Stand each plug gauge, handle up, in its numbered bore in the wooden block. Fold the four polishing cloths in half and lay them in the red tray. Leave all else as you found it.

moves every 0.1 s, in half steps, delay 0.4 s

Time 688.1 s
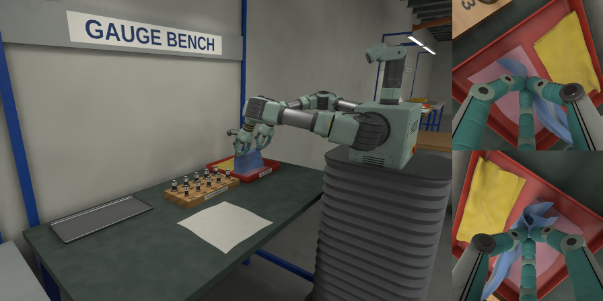C515 R548598626472592526569538438004t500492646i508507647m491507647e635531619 L515598589471592526432461562003t500508646i509493647m492493647e532530504

R477506523504500507500 L477506523506500506500
R477506523506500506500 L477506523506500506500
R478506522506500506500 L478506522504500507500
R479508519506500506500 L479508519504500507500
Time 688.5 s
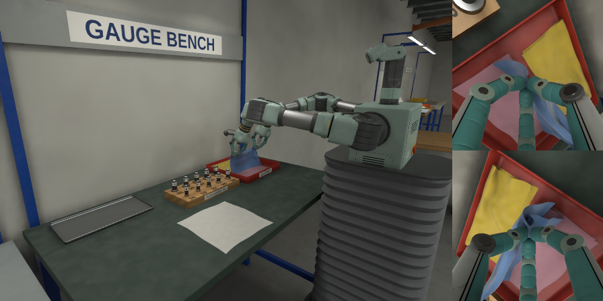C515 R544598630469590529567543440004t500492646i508507647m491507647e632533617 L511598593468590529433457561003t500508646i509493647m492493647e533532507

R480510518506500506500 L479510519504500507500
R482512517506500506500 L480512518506500506500
R482514517506500506500 L482512517506500506500
R484516515504500507500 L483514514506500506500
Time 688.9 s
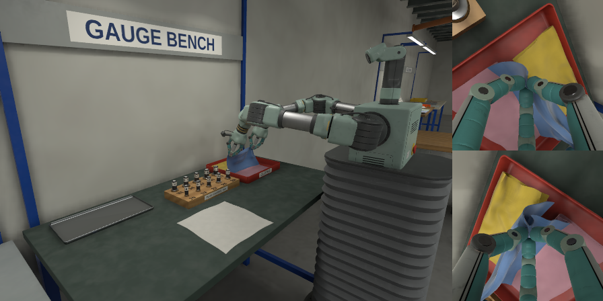C515 R540600634466589531566546441004t500492646i508507647m491507647e630535616 L507600597466589531434454559003t500508646i509493647m492493647e534535509

R484516515 L484516513
R485516514503500505500 L484518513503500505500
R486518512505500504500 L485518514503500505500
R488520510505500504500 L487520513503500505500
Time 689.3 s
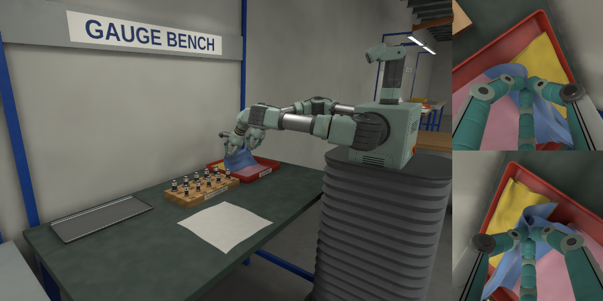C515 R536602637463587534565550442004t500492646i508507647m491507647e628538615 L503601601463587534436450558003t500508646i509493647m492493647e535538512

R488520510505500504500 L488518510505500504500
R489518512503500505500 L489518509505500504500
R489518509503500505500 L489518509505500504500
R491518508503500505500 L491518508503500505500
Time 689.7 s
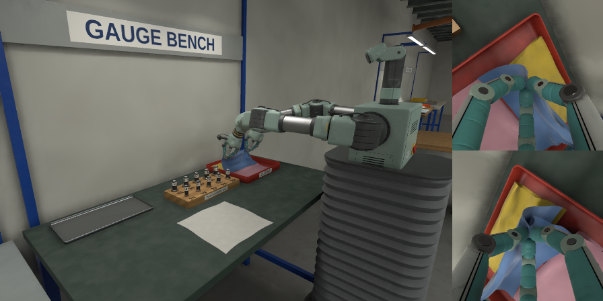C515 R533605640461585535563552443004t500492646i508507647m491507647e626542613 L500605603461585536437447557003t500508646i509493647m492493647e536542514

R491518508503500505500 L491518508503500505500
R493520507 L493520507
R494518509505500504500 L493520507505500504500
R494516506 L493518507
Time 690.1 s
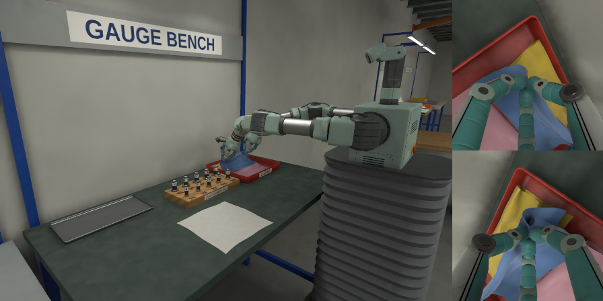C515 R530609643459583537562555444004t500492646i508507647m491507647e624546612 L497609606459583538438445556003t500508646i509493647m492493647e537545516

R496514505 L493514504
R498510501501500502500 L497508502
L500502500501500502500
hold
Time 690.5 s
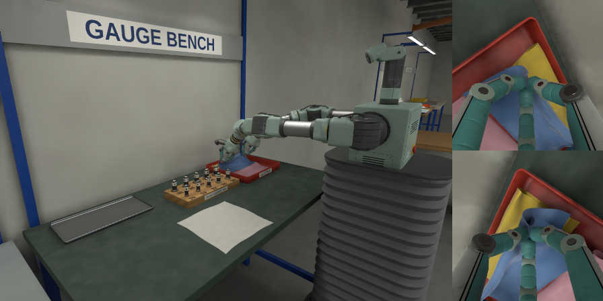C515 R528612644457582538561557445004t500492646i508507647m491507647e622549610 L495612608457582539439442555003t500508646i509493647m492493647e539549518

hold
hold
hold
hold
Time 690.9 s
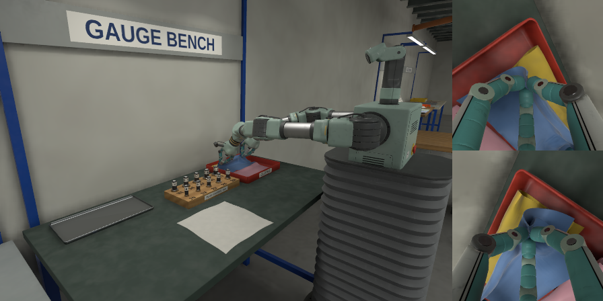C515 R527615645456581539560559446004t500492646i508507647m491507647e621551609 L494614609457581540440441554003t500508646i509493647m492493647e540551519

L504496495
R505496497 L506496494
hold
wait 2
R502498499 L501498497
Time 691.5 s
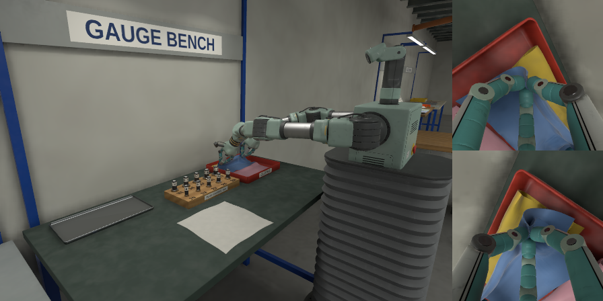C515 R527615645456581539560559446004t500492646i508507647m491507647e621551609 L494614609456581540440441554003t500508646i509493647m492493647e540551519

R498502501501500502500 L500500500
R495506503 L498504501501500502500
R494508506502500503500 L497508502
R494508506 L497508502502500503500
R494508506504500502500 L495508503
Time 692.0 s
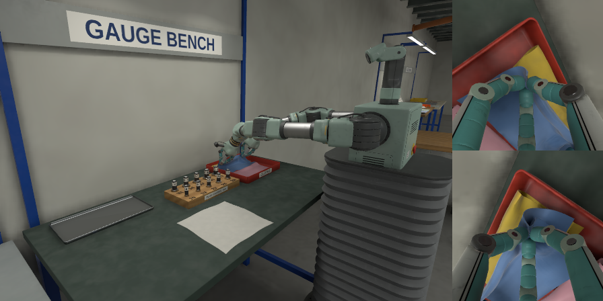C515 R527615645456581539560559446004t500492646i508507647m491507647e621551609 L494614609456581540440441554003t500508646i509493647m492493647e540551518

R493506504 L495508503502500503500
R494506506504500502500 L495508503
R493506504502500503500 L496508501502500503500
R495508503 L498508501
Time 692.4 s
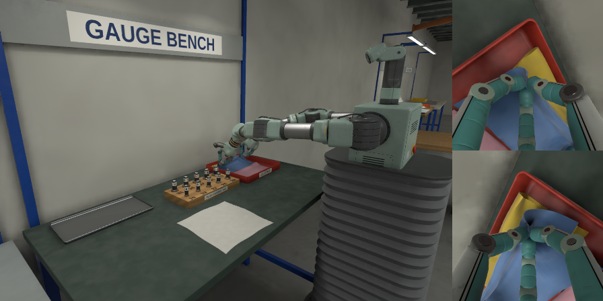C515 R526616647455580540560560446004t500492646i508507647m491507647e620553607 L493616609456580540441440554003t500508646i509493647m492493647e541552520

R496508505502500503500 L498510501
R496506505 L498510501
R498506504 L498508501
R499506503502500503500 L500506500
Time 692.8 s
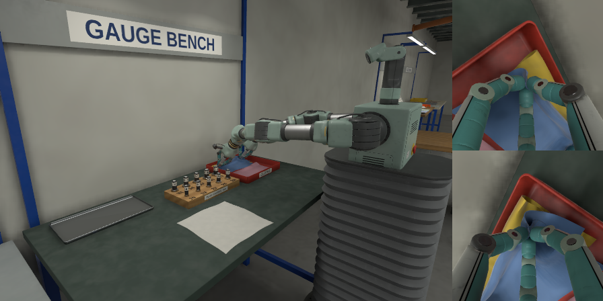C515 R524618648455579541559561447004t500492646i508507647m491507647e618555604 L491618611455579541441439553003t500508646i509493647m492493647e542554521

hold
hold
hold
hold
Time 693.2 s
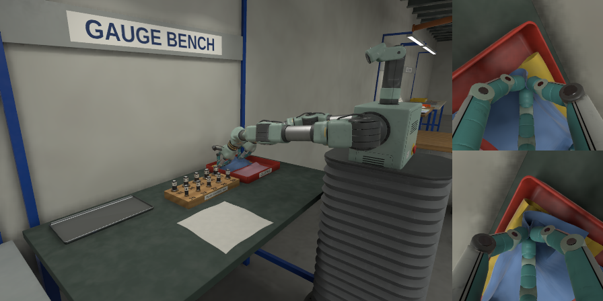C515 R522620650454578542558562448004t500492646i508507647m491507647e615558601 L490620611454579541442438553003t500508646i509493647m492493647e544557523

hold
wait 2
L506496494
hold
hold
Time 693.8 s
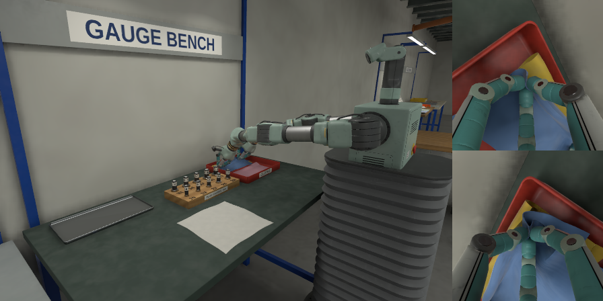C515 R521621650453577542558563448004t500492646i508507647m491507647e614559599 L490621612454579542442438553003t500508646i509493647m492493647e545557524

hold
R509488492499500498500 L507488493
R512482490 L511480491499500498500
R517470486498500497500 L513470487
R522464483497500495500 L515462486498500497500
R523460480495500496500 L516456485497500495500
R525458479495500496500 L516456485
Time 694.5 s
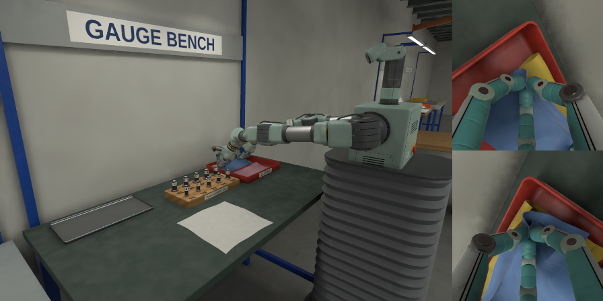C515 R521621650453578542558563448004t500492646i508507647m491507647e614559599 L490621612454579542442438553003t500508646i509493647m492493647e545557523

R523458480495500496500 L518456483497500495500
R524458482496500493500 L520458482495500496500
R525458479496500493500 L521454481494500494500
R526456478493500493500 L525452479493500493500
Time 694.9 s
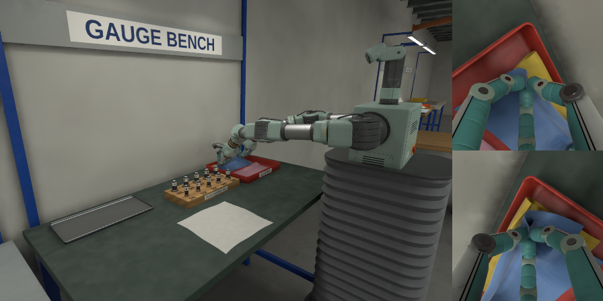C515 R523617649455579541559561447004t500492646i508507647m491507647e617555604 L491617611455579541441439553003t500508646i509493647m492493647e542553521

R528454474493500493500 L525450476493500493500
R530452476493500493500 L526452474493500493500
R530452473493500493500 L528452474493500493500
R530452473493500493500 L530454473493500493500
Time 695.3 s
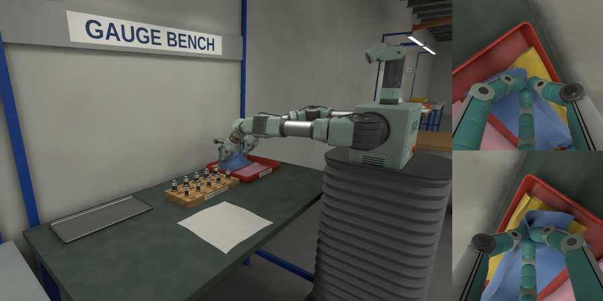C515 R526610646457581539561558446004t500492646i508507647m491507647e621549608 L494609608458582539439442555003t500508646i509493647m492493647e539547518

R532452472493500493500 L532454472493500493500
R531454470492500491500 L533456471493500493500
R535454470493500490500 L536456467492500491500
R537456466492500491500 L538456463492500491500
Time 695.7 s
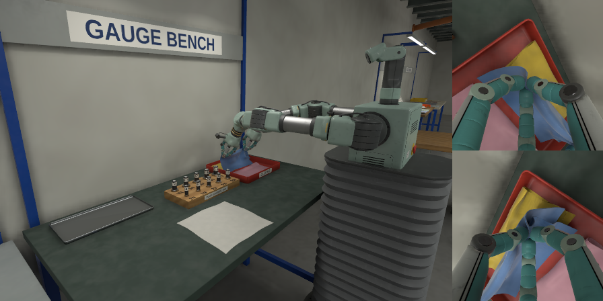C515 R531603642460584536563554444004t500492646i508507647m491507647e624542612 L498602605461585536437447557003t500508646i509493647m492493647e537541515

R542456463492500491500 L543458460491500489500
R547458459491500489500 L548458456491500489500
R551460454490500488500 L551462454490500488500
R552462451490500488500 L553466453490500488500
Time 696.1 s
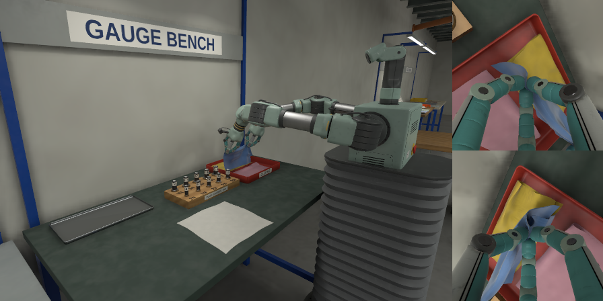C515 R535596638464587532565548441004t500492646i508507647m491507647e627535614 L503595600464588532435452559003t500508646i509493647m492493647e535534511

R556470451490500488500 L554472450490500488500
R555476449490500488500 L555480449490500488500
R560486449490500488500 L557486448491500489500
R559492447490500488500 L557494448491500489500
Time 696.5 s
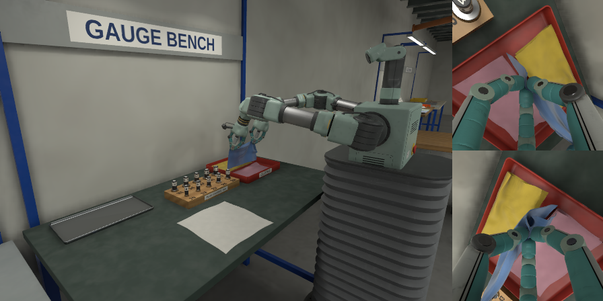C515 R542590632469591528567542439004t500492646i508507647m491507647e631529616 L510589594469591528433459561003t500508646i509493647m492493647e534528507

R559496447491500489500 L559498447491500489500
R559498447491500489500 L559500447490500488500
R560500446491500489500 L559500447490500488500e496486483
R560500446488500489500 L557500448490500488500
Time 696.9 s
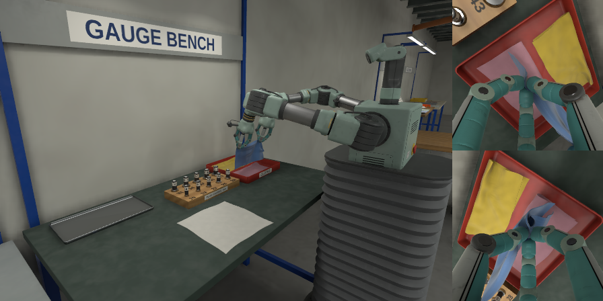C515 R551586624475594523570534437004t500492646i508507647m491507647e636523618 L518586586475594523430466563003t500508646i509493647m492493647e532523502

R560502449488500489500 L555502449489500491500
R558506450490500488500 L555508452489500491500
R551510454491500489500 L550512455492500491500
R545514459 L545514459493500493500
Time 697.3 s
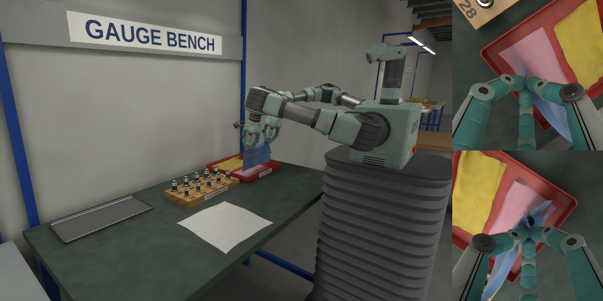C515 R560586615480596518572527436004t500492646i508507647m491507647e641521620 L528586578481597518428474565003t500508646i509493647m492493647e531521497

R541518464494500494500 L541518464496500493500
R539522465494500494500 L537520466494500494500
R538524468493500493500 L536522467494500494500
R536524467495500492500 L534524468494500494500
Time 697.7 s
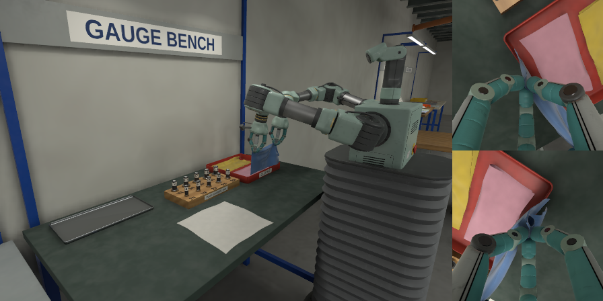C515 R570587607486598513573519434004t500492646i508507647m491507647e644520622 L536588570486598513427481566003t500508646i509493647m492493647e530519494

R530520473 L530520473496500493500
R525516479497500495500 L523516480
R516508487 L514508488
hold
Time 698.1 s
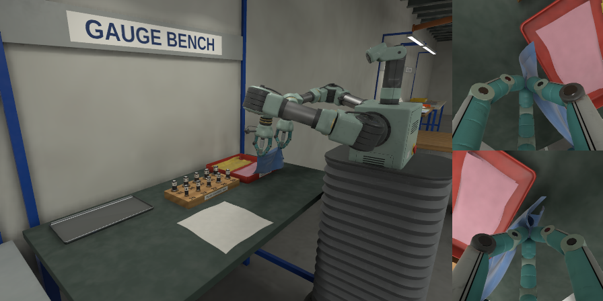C515 R576591601489599509574514434004t500492646i508507647m491507647e646522623 L542591564489599510427486566003t500508646i509493647m492493647e529520492

hold
hold
hold
hold
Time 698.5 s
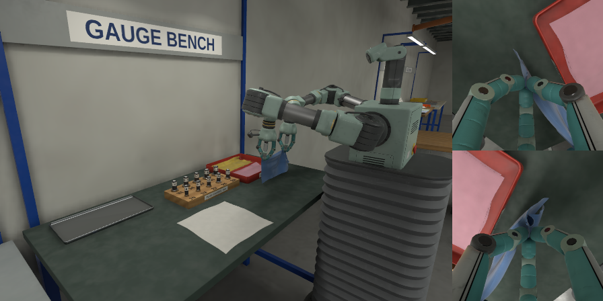C515 R580594598492599507574511433004t500492646i508507647m491507647e647523624 L546594561492599508426489567003t500507646i509493647m492493647e528522491

R501498497
R499498498 L498498501
hold
hold
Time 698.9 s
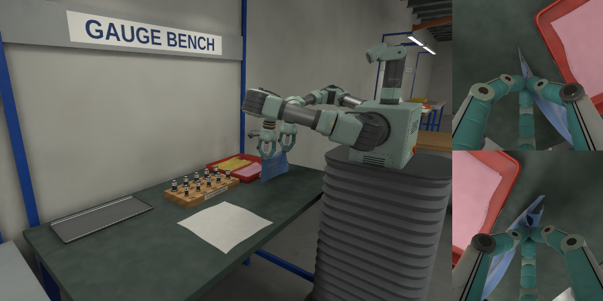C515 R580594598493599507574510433004t500492646i508507647m491507647e647523624 L547594561492599508426489567003t500507646i509493647m492493647e528522491

R502498499
hold
hold
hold
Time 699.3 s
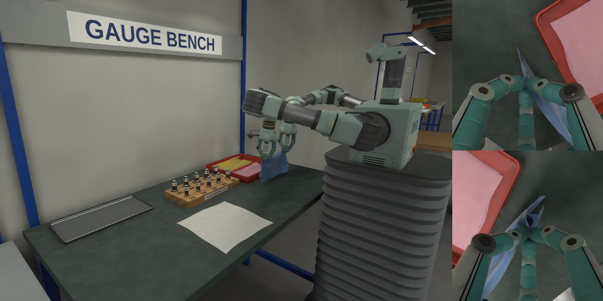C515 R580594597493599507574510433004t500492646i508507647m491507647e647523624 L546594561492599508426489567003t500507646i509493647m492493647e528522491

hold
hold
hold
hold
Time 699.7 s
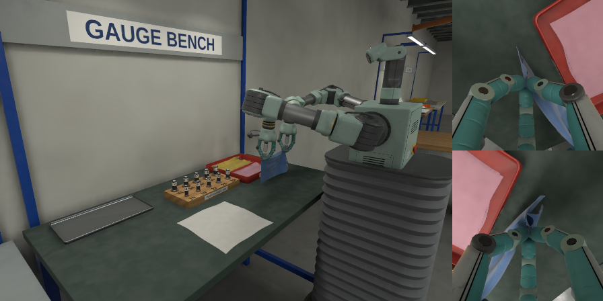C515 R580594597493599507574510433004t500492646i508507647m491507647e646523624 L546595561492599508426489567003t500507646i509493647m492493647e528522491

hold
R496500505501500502500 L498500504
R491502511 L491502511
R482506519 L482504519501500502500
R475508524501500502500 L476506525
R470510527 L471508529
